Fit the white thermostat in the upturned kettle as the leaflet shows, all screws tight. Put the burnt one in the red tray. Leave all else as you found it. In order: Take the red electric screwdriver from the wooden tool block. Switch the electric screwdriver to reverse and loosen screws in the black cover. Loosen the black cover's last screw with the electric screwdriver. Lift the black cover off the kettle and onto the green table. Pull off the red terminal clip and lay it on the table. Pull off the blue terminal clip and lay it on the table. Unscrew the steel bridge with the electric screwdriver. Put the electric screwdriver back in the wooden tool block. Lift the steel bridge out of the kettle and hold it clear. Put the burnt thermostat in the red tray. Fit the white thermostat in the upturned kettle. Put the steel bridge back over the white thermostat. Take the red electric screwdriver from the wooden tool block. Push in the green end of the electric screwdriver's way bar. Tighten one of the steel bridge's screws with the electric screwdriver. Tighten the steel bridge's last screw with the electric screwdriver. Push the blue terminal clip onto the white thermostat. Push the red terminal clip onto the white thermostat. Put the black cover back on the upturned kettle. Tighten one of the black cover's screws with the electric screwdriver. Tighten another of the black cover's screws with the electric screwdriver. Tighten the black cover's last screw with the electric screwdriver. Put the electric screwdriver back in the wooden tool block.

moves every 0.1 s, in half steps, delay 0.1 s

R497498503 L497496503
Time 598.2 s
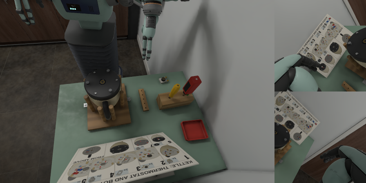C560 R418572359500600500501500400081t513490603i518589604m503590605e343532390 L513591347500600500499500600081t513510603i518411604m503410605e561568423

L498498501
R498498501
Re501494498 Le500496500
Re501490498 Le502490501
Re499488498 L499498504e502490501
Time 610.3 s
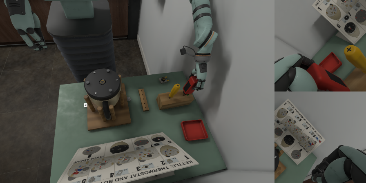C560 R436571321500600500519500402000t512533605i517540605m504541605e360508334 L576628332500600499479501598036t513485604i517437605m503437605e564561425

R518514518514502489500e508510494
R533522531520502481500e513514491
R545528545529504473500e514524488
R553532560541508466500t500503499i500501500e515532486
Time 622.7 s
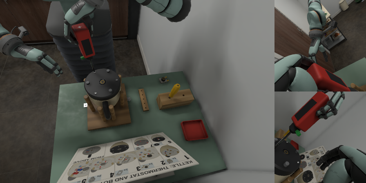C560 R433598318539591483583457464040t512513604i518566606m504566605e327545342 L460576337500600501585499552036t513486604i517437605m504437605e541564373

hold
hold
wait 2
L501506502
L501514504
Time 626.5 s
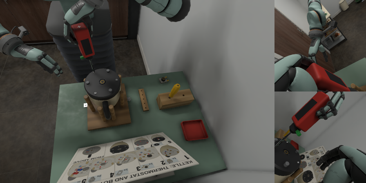C560 R433598318539590483583457464040t512513604i518566606m504566605e327546342 L459576337500600500585500552036t512486604i517438605m504437605e540564372

L501498502
hold
hold
hold
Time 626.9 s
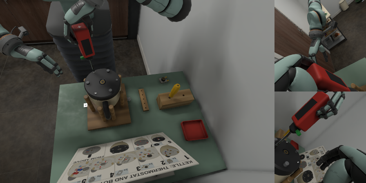C560 R433598318539591483583457464040t512513604i518566606m504566605e327545342 L459575337500600501585499552036t513486604i517438605m504437605e541563372

hold
hold
hold
hold
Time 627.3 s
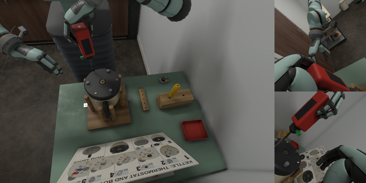C560 R433598318539590483583457464040t512513604i518566606m504566605e327545342 L459575337500600501585499552036t513486604i517438605m504437605e541563372

hold
hold
hold
hold
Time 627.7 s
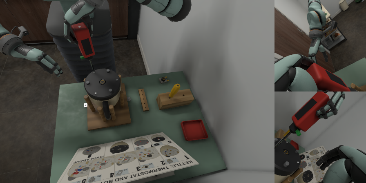C560 R433598318539590483583457464040t512513604i518566606m504566605e327545342 L459575337500600501585499552036t513486604i517438605m504437605e541563372

hold
Re499518504
Re492542512
Re490560518
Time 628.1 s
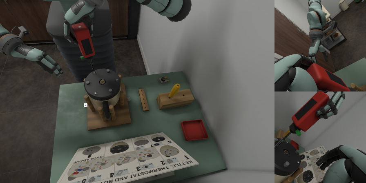C560 R433598318539591483583458464040t512513604i518566606m504566605e327547343 L459575337500600501585499552036t513486604i517438605m504437605e541563372

Re491570522
Re496580526
R501498502e503588532
Re512596537
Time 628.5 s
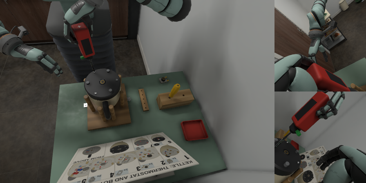C560 R433598318539591483583458464040t512513604i518566606m504566605e325562348 L459576337500600501585499552036t513486604i517438605m504437605e541563372

Re521602542
Re536610548
Re534584539
hold
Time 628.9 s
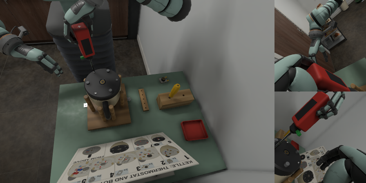C560 R433598318539591483583458464040t512513604i518566606m504566605e329584357 L459575337500600501585499552036t513486604i517438605m504437605e541563372

hold
hold
R499496502
hold
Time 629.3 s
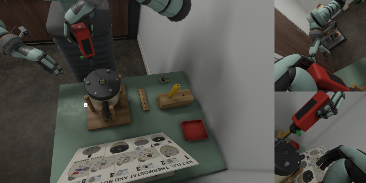C560 R433598318539591483583457464040t512513604i518566606m504566605e331588359 L459576337500600501585499552036t513486604i517438605m504437605e541563372

L501496502
L501486502
L503480490
L507482464e489498488
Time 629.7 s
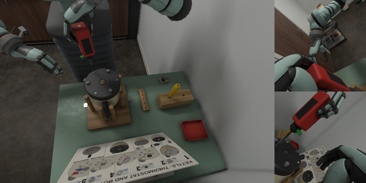C560 R433598318539591483583457464040t512513604i518566606m504566605e331588359 L460574337500600501585499552036t513486604i517438605m504437605e541563372

L512486441e482502484
L516492427e480504484
L515494423
L516496425
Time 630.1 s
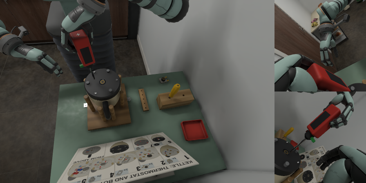C560 R433598318539591483583457464040t512513604i518566606m504566605e331588359 L462573323500600501586499552036t513486604i517438605m504437605e537562369

L514500439
L508508465
L502512488
L500506500
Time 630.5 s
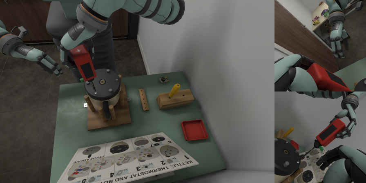C560 R433598318539591483583457464040t512513604i518566606m504566605e331588359 L465575311500600501586499552036t513486604i517438605m504437605e533562366

hold
hold
hold
hold
L500494500
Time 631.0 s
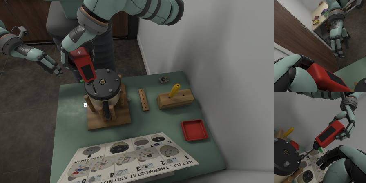C560 R433598318539591483583457464040t512513604i518566606m504566605e331588359 L465576311500600501585499552036t513486604i517438605m504437605e533563366

hold
L500498500
L499502502
hold
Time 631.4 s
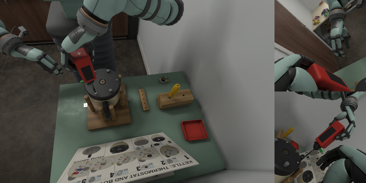C560 R433598318539590483583457464040t512513604i518566606m504566605e331588359 L465576310500600501585499552036t513486604i517438605m504437605e533564366

hold
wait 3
L499504502
L499512502
L501512502
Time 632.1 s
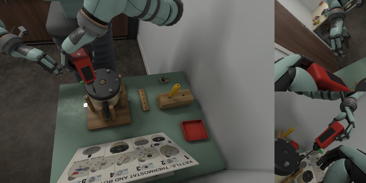C560 R433598318539590483583457464040t512513604i518566606m504566605e331588359 L464577310500600500585500552036t513486604i517438605m504437605e533564366

hold
L502512501500500500500
hold
hold
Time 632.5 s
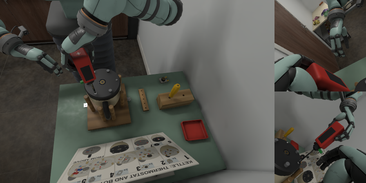C560 R433598318539590483583457464040t512513604i518566606m504566605e331588359 L464577311500600500586500552036t512486604i517438605m504437605e532565366

hold
L504510501
hold
hold
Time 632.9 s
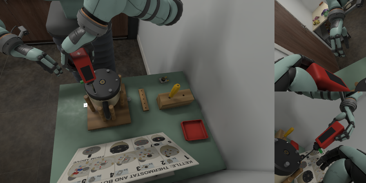C560 R433598318539590483583457464040t512513604i518566606m504566605e331588359 L464577311500600500586500552036t512486604i517438605m504437605e532564366

hold
hold
hold
L502512501
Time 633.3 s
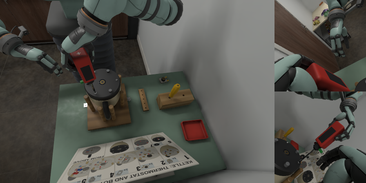C560 R433598318539590483583457464040t512513604i518566606m504566605e331588359 L464576311500600500586500552036t512486604i517438605m504437605e532564366

hold
hold
hold
hold
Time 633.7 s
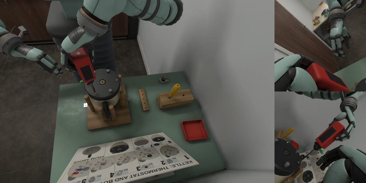C560 R433598318539590483583457464040t512513604i518566606m504566605e331588359 L464576311500600500586500552036t512486604i517438605m504437605e532564366

hold
hold
L502512501
R502498501
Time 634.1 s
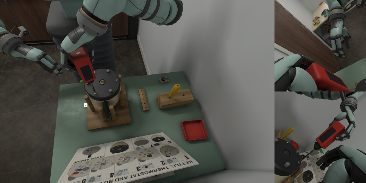C560 R433598318539590483583457464040t512513604i518566606m504566605e331588359 L464576311500600500586500552036t512486604i517438605m504437605e532564366

hold
hold
hold
hold
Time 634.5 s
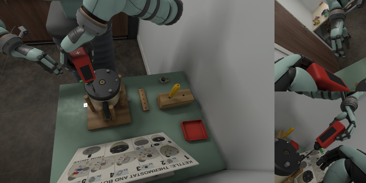C560 R433598318539590483583457464040t512513604i518566606m504566605e331588359 L464576311500600500586500552036t512486604i517438605m504437605e532564366

hold
hold
hold
L504512501
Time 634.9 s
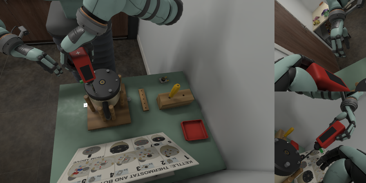C560 R433598318539590483583457464040t512513604i518566606m504566605e331588359 L464576311500600500586500552036t512486604i517438605m504437605e532564366

hold
L501504502
L501496502
hold
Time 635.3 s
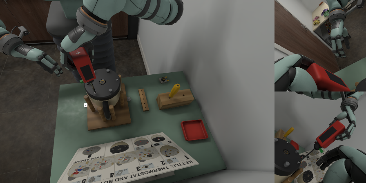C560 R433598318539590483583457464040t512513604i518566606m504566605e331588359 L464576311500600500586500552036t512486604i517438605m504437605e532564366

L501498502
hold
hold
hold
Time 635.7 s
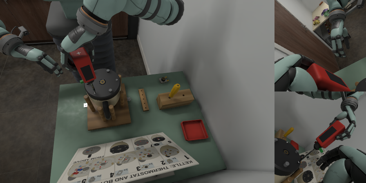C560 R433598318539590483583457464040t512513604i518566606m504566605e331588359 L465575310500600500585500552036t513486604i517438605m504437605e533563366

hold
hold
L499488502
L503480505
